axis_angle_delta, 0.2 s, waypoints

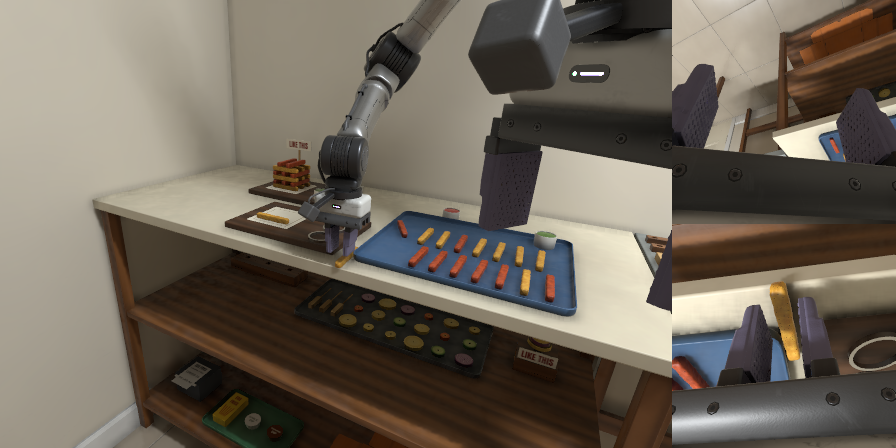R 357 -265 42, 0 0 -100, 62 -78 0, 24. L 461 229 265, 0 0 -100, 0 -100 0, 94. Base. Camera 680 353 346, -42 -84 -35, -90 44 4

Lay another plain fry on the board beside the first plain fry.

right position: -0.2 0.1 -2.4; rotation: 0.02 0.01 1.00 0.5; gripper: 2.1
left position: 0.0 0.1 0.0
base: 0.0 0.0 0.0
